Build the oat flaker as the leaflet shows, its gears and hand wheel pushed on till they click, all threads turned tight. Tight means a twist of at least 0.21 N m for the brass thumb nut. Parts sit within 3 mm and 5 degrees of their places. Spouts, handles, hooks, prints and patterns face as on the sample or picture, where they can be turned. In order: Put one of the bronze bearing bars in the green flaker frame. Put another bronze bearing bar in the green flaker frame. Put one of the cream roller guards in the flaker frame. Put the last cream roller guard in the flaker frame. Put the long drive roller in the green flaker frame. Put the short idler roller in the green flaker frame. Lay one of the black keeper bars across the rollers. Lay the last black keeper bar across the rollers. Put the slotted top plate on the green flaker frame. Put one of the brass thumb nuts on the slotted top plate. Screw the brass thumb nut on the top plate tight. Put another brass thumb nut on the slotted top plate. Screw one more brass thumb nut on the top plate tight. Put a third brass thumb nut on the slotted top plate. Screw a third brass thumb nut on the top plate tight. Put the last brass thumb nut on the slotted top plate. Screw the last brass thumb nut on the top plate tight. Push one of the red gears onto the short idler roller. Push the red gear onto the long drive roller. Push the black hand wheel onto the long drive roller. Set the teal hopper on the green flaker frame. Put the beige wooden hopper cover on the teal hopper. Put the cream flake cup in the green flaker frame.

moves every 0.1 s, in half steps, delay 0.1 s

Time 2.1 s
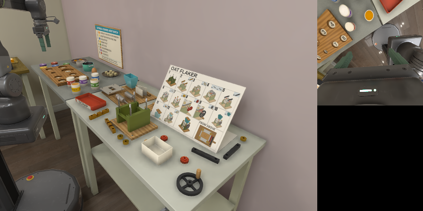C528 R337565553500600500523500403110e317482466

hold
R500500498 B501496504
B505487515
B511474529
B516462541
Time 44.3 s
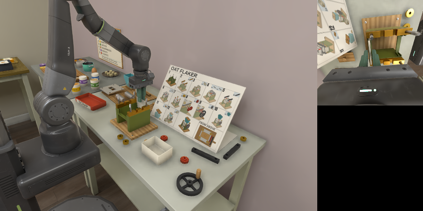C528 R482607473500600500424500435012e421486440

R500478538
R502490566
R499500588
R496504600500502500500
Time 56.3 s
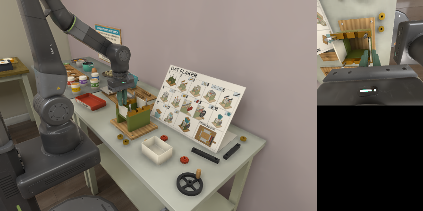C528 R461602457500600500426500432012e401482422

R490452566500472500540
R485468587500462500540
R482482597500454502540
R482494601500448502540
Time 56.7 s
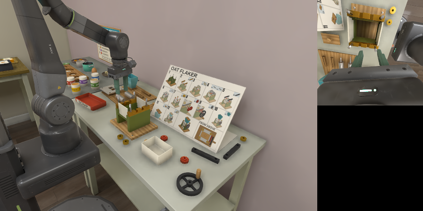C528 R458594475500600499448500415060e402482424

R480504603502444500538
R478514601502442500500
R478522599502442502500
R478530599502440502500
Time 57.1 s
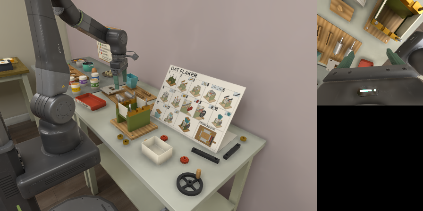C528 R453597497500600500489500401098e408484438

R478534595502440500500
R476542591500444500500
R477550587500446500500
R479558581502450500500
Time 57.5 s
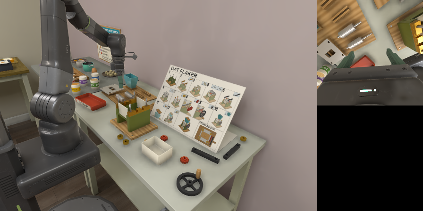C528 R448606518500600499533499406098e412489457

R482566571502456500500
R487570553502464502500
R490568533502474502500
R495552514502486500500
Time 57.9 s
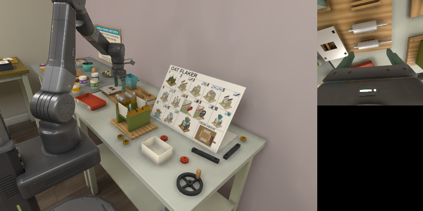C528 R445621531499600500558500418098e414497474

R500534502502494500500
R500516496
R500502496500500500500
hold
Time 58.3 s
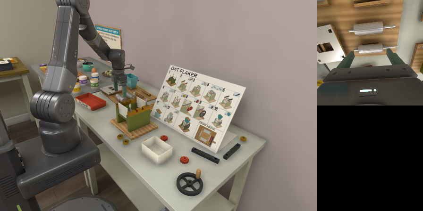C528 R445626531499600500560500420098e415499477

R500498498
hold
hold
hold
R500498496
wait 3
R498504496
R498512496500498500500
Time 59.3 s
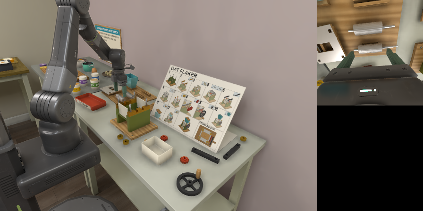C528 R445626531499600500560500420098e415499477

R500520498
R500522498500498498500
R500518498
R500512498
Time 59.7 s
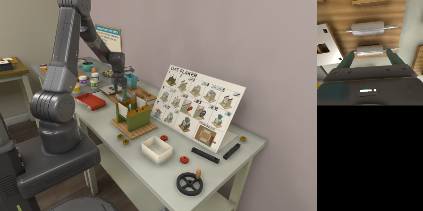C528 R445631531500600500561500421098e415501480

hold
hold
R500498498502500500460
R500498498502500500460
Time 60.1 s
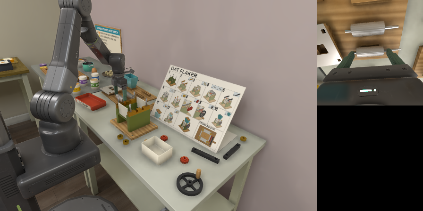C528 R445632531500600500561500421098e416501481

R500498496500500500460
R498498496500500500460
R498500496500500500490
R498500496500500500490
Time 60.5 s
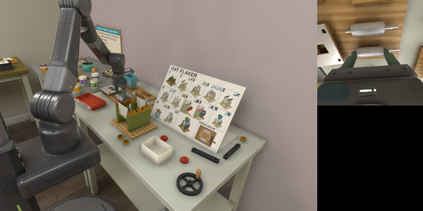C528 R445632531500600500561500421081e415501481

R498500498500500502490
hold
R500500496500500500500
hold
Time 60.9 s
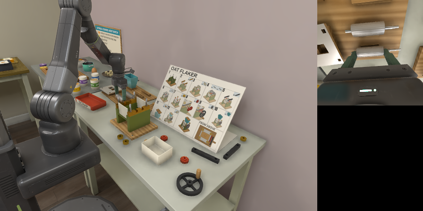C528 R445632531500600500561500421081e416501481

hold
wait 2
R498488498
R498474494
R497458482
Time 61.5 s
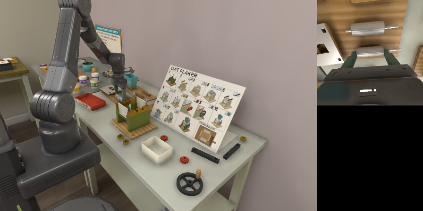C528 R445630531500600500561500421081e415500479

R496446464
R496438440
R497438422500498500500
R503440412
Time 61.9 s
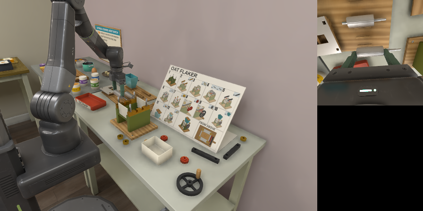C528 R444618518500600500562500421081e412491464

R511440411500498500500
R519442411500498500500
R527444414500498500500
R535448414500498500500
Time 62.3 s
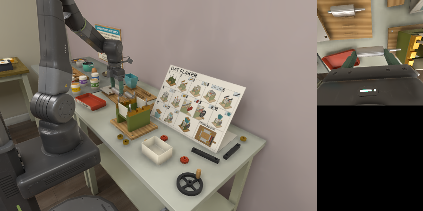C528 R448606499500600501563501422081e409485443

R541450414498498500500
R545452415498498500500
R549456415500496500500
R549462415
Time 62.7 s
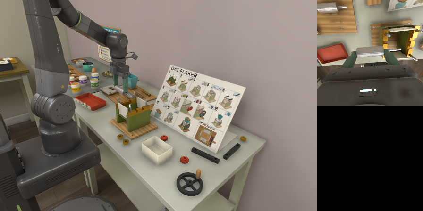C528 R458596480499600501565501424081e405482428

R549470415
R545482423
R536494436498498498500
R525514459
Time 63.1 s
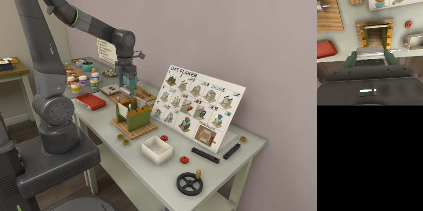C528 R467593464499600501565501424081e402482423

R513530481
R504534494
R500526500
R500512500
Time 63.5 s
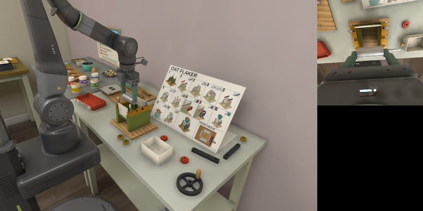C528 R468600461500600500566500425081e406482426

R500502500
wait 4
R498496500
R498496502
hold
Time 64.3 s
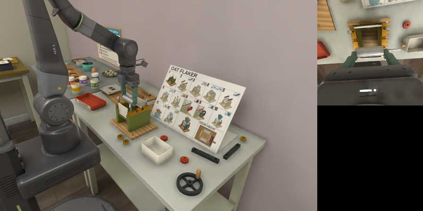C528 R468600461500600500566500425081e406482427

hold
hold
R500498498
R500500498
R500502500
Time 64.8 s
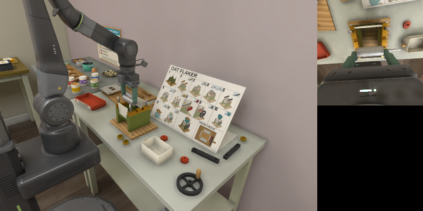C528 R469601461500600500566500425081e407482427

R500504500
R500506500
R500506500
R498506500
